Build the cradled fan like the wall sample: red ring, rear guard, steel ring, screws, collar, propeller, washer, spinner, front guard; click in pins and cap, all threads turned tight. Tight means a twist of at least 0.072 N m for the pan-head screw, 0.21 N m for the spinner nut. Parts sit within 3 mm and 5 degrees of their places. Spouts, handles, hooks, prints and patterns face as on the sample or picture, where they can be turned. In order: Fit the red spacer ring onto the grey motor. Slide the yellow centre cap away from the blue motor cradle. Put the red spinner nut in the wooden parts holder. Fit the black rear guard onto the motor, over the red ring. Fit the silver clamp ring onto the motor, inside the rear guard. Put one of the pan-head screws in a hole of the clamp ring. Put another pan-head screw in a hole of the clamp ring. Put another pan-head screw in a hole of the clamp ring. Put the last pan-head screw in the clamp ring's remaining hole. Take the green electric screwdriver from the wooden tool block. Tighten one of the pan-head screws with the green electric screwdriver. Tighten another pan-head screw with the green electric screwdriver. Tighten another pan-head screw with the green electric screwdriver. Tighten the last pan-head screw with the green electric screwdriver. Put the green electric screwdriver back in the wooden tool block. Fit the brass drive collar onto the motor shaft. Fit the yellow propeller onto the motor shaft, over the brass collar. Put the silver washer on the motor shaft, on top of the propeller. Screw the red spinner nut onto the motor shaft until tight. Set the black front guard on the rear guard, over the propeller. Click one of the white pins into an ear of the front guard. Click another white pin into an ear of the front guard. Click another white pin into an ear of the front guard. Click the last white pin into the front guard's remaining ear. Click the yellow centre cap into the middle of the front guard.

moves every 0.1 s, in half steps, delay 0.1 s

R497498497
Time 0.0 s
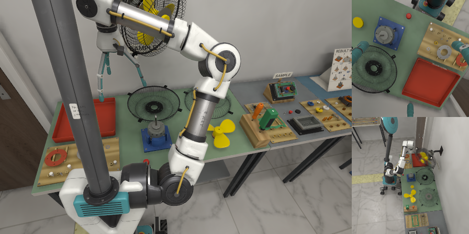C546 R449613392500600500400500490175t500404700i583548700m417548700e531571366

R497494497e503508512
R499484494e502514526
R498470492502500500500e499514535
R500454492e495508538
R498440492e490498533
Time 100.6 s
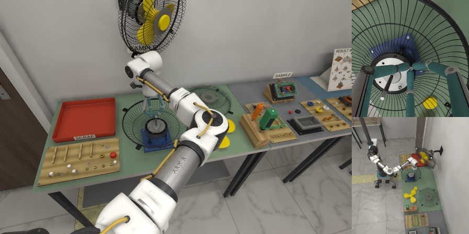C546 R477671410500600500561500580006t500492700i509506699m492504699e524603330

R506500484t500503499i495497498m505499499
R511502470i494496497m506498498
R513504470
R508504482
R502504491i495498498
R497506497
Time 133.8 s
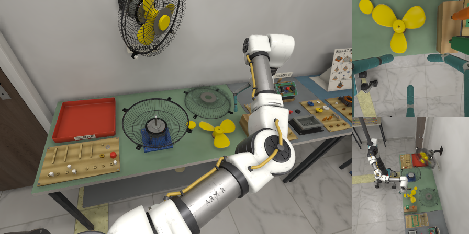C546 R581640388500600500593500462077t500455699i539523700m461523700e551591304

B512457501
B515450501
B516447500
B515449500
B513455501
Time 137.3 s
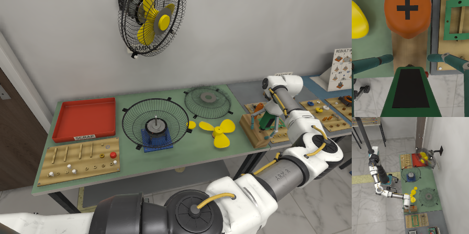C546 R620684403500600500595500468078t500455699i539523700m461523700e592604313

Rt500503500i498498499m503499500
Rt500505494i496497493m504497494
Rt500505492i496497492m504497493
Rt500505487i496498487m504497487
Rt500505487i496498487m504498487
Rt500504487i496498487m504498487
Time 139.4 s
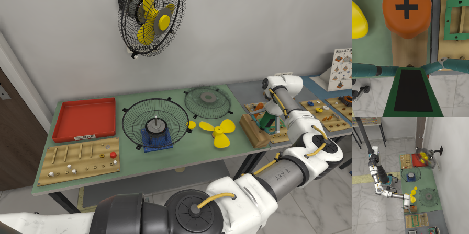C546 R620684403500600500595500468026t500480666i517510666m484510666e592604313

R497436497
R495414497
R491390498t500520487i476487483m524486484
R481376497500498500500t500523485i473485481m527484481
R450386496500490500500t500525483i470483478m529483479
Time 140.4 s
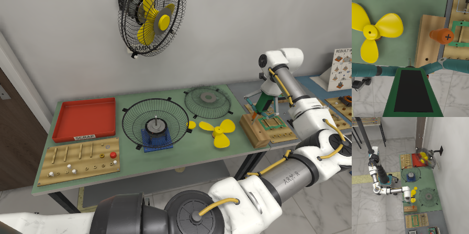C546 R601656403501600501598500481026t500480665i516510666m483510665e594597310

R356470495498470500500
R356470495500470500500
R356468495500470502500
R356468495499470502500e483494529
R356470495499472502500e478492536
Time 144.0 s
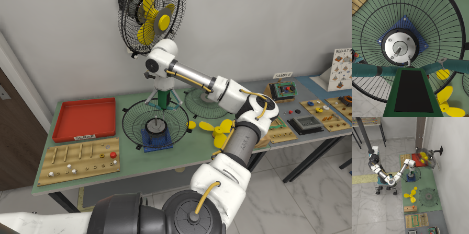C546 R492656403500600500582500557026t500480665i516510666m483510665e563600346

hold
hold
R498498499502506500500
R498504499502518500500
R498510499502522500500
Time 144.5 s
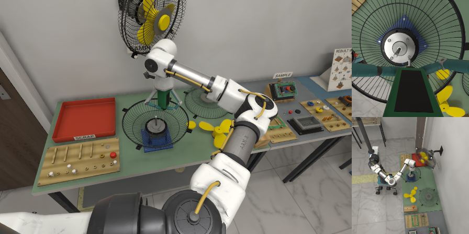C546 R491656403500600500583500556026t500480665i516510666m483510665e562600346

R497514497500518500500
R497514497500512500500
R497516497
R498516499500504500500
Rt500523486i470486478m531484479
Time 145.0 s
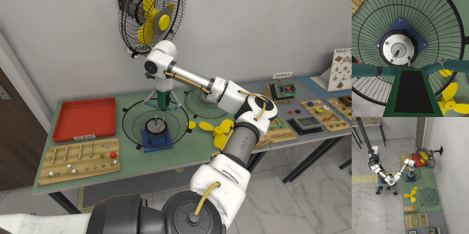C546 R491657403500600501588499547026t500481665i516511665m483510665e562600346

hold
R500514500500502500500
Rt500523486m533484478
R503514497500504500500
R501514496
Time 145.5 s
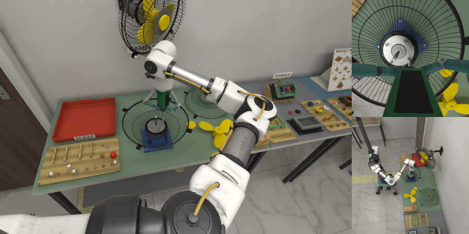C546 R491658403500600501589500546026t500481665i516511665m483510665e562601346

Rm531484480
hold
R500514500500502498500m533483477
R501514496500502498500
Rm531485480
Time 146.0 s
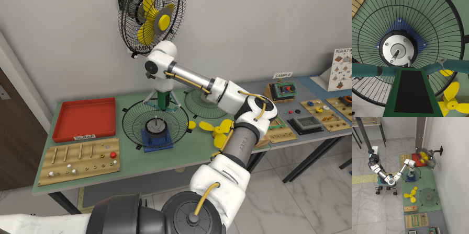C546 R491658403500600500590500545026t500481665i516511665m483510665e562601346

R498514500502502500500
Rm533484477
R503512495500504500500
Rm531485480
R500510500m532484478
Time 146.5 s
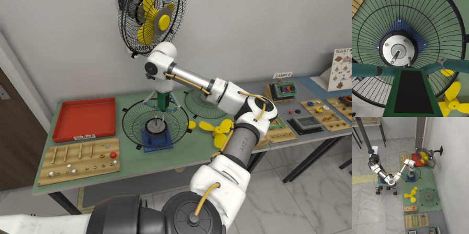C546 R491658403500600501590500543026t500480665i516510665m483510665e562601346

hold
R500512498500502498500
hold
R500514498501502498500
R500514498502502500500
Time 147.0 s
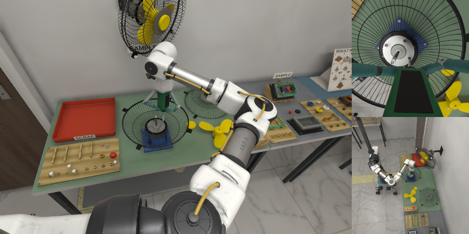C546 R491659403500600500591500542026t500480665i516510665m483510665e562601346

hold
R500512498500502500500
R500512500500502498500
R500512500500504498500t500522487m532485479
R500514498
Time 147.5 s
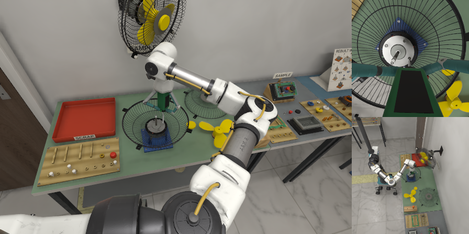C546 R491659403500600501591500541026t500480665i516510665m483510665e562601346

hold
Ri470487478m533484477
R500512498500502500500t500525483i472483480m529483480
hold
R500512498500504500500
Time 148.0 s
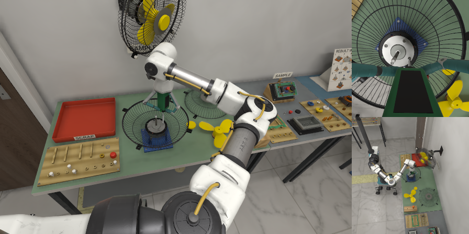C546 R491659403500600500592500539026t500480665i516510665m483510665e562602346

R498496499500500500500
hold
hold
hold
Ri467486479m525481480
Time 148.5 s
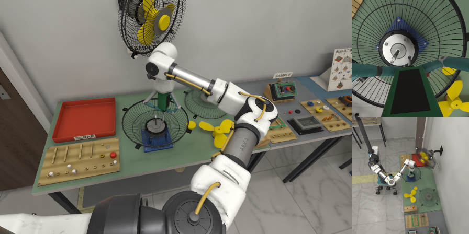C546 R492659402500600500591500541026t500480665i519508665m486511665e563602346

hold
R494498501502494500500
R494498501502482500500i466487479m524480481
R494498501502470500500
R494498501500466500500
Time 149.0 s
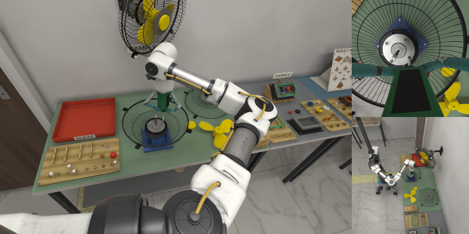C546 R491659403500600500589500546026t500480665i519508666m486511665e562602346

R496496501500462500500
R496494501500462500500
R498486499502470501500
R498478499502480501500
R498476499
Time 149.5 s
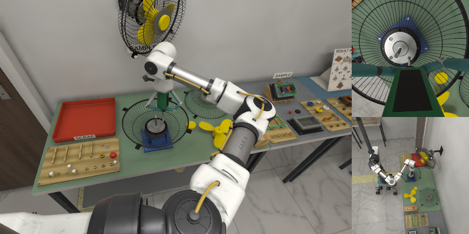C546 R491659403500600500575500566026t500480665i518509666m485510665e562602347

Ri468487478m526480480
hold
hold
hold
R474492503502506501500
R451492510507514502500
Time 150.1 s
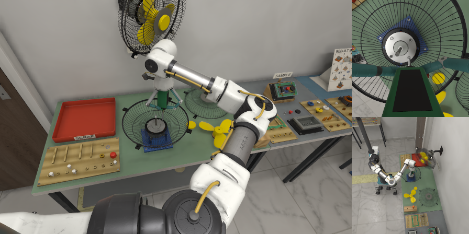C546 R491657403500600500574500568026t500480665i518509666m485510665e562601346

R434492515507518502500
R436492516507518502500
R455494509505512503500
R474494503i467488478m525479480
hold
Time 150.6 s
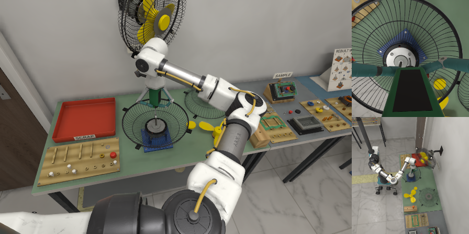C546 R481656406498600504580499560026t500480665i518509666m485510665e556601350

hold
R498496499502500500500
hold
hold
R499496496500502500500
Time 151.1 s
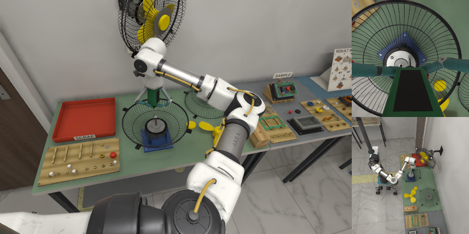C546 R480656407498600505580499560026t500480665i517509666m484510665e555601351

R497500497500512500500
R498506499500522500500
R498512499500522500500
R498514499500516500500
R499514496
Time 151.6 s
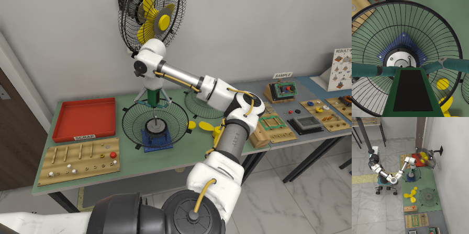C546 R480657407498600505585499553026t500480665i517509666m484510665e555602351

R499516496
R499516496500502498500
R500516498500502498500
hold
R501516498498502499500
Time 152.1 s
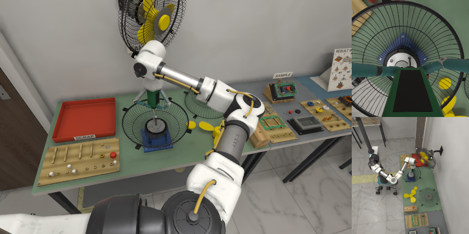C546 R480658407498600506587499549026t500480665i517509665m484510665e555603351

R501516498498502499500
R501516498498504499500
Ri467489478
hold
R501514498500502498500
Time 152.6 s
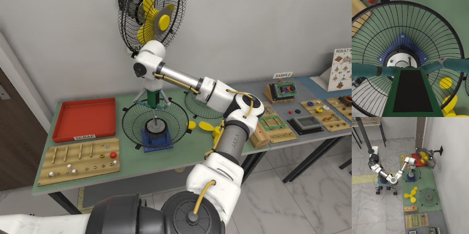C546 R480658407498600506588499548026t500480665i517509665m484510665e555603351

hold
R501514498500502498500
hold
R501516498500504498500
hold
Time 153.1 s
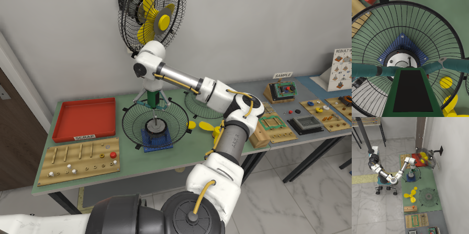C546 R480658407498600506588499547026t500480665i517509665m484510665e555603351

hold
R501514498498502499500
hold
R501514498498502499500
R499516496500502498500
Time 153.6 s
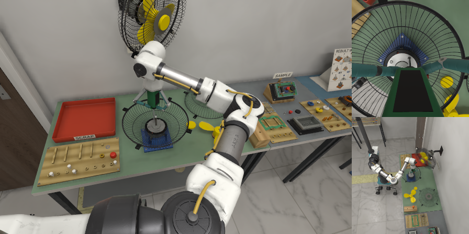C546 R480659407498600506589499545026t500480665i517509665m484510665e555603351

hold
R501514496500502498500
R501514498
R501514498498504499500
hold
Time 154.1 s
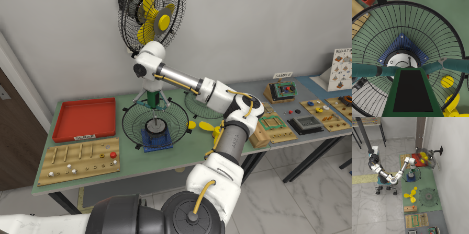C546 R480659407498600506590499544026t500480665i517509665m484510665e555603351

R501516498
R501516498500502498500
R501514496500502498500
hold
R501514498500502498500i471483479m529483480
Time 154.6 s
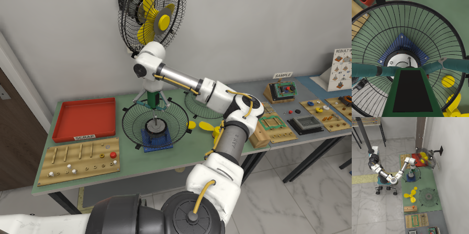C546 R480659407498600506591499542026t500480665i517509665m484510665e555604351

R498496499500500500500
R498496500
Ri468486480m525482481
Ri466488479m523481481
hold
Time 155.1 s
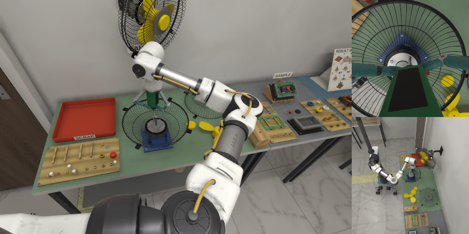C546 R480659406500600505590498544026t500480666i521507665m488511665e554603351

R500496500503502503500
R500496500503492503500
R500496502503482503500m523480481
R499496502500472502500
R499496502500466502500i466488478m524480481
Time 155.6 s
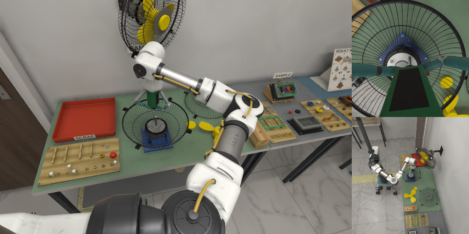C546 R480659406499600505588499548026t500480665i520507666m487511665e555603351

R498496500502464501500
R498494500502464501500
R498484499502472501500
R498476499502482500500
R498474499502490500500
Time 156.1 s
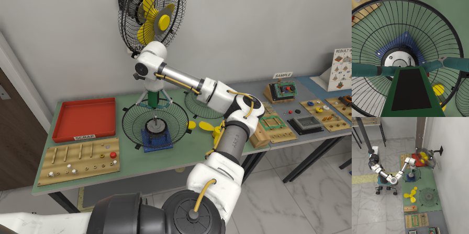C546 R480659407497600505574499567026t500480665i519508666m485510665e555604350

hold
hold
Ri466488478m524479480
hold
hold
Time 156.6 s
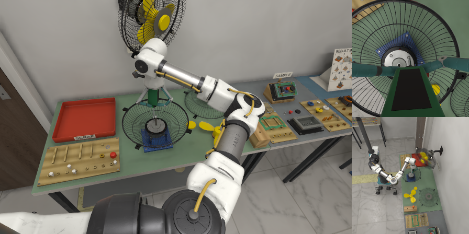C546 R480656407496600505571499570026t500480665i519508666m486510665e555602351

R487496472498500499500
R475494449497502497500
R468494430495502495500
R468492432494502493500
R477494450e495494503
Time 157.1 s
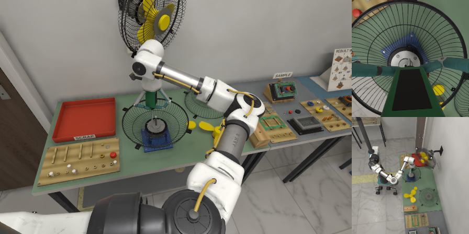C546 R477656401498600504572499570026t500480665i518508666m485510665e555603351

Re500492500
hold
hold
hold
hold
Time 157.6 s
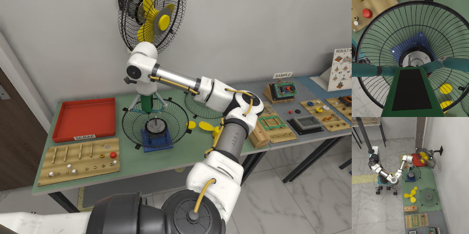C546 R475656395500600502572499569026t500480665i518508666m485510665e554601351

R498496499500502500500
R497502497502512500500i466489478m524478481
R495508497502520500500
R495512497502520500500
R495514497
R497514497500508500500
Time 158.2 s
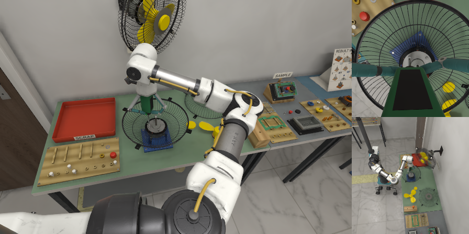C546 R475657395500600503577498564026t500480665i517509666m484510665e554602351

R497518497
hold
R500516498
R500514498500502498500
hold
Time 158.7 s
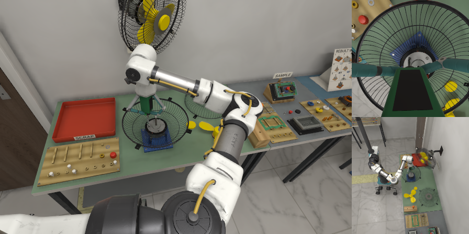C546 R474657395500600503579498561026t500480665i517509666m484509665e554603351

R503514495498504499500
R502516493
Ri471484479m529484480
R501512496498502499500
hold
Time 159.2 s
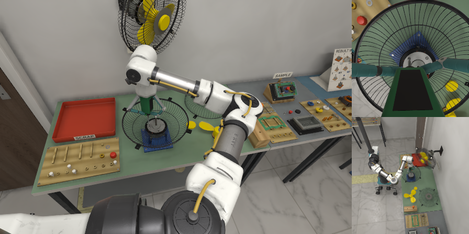C546 R474658396500600503580498559026t500480665i517509666m483509665e554603351

R499512496500502498500
R499514496
R499514496500502498500
hold
R499514496498502499500
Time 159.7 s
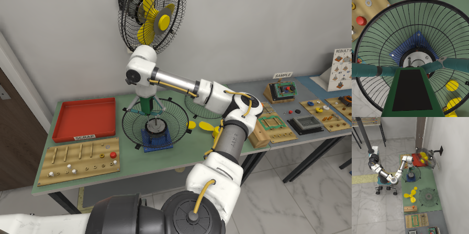C546 R474658395500600504581498558026t500480665i517509666m484509665e554603351

hold
R500512498498504500500
hold
R499514496
R499512496500502498500
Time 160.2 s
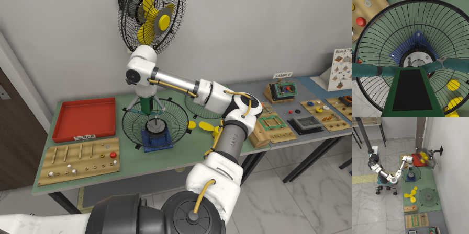C546 R474659395500600503582498557026t500480665i517509666m484509665e554603351

R499512496500502498500
R499514496
hold
R499512496498502500500
hold
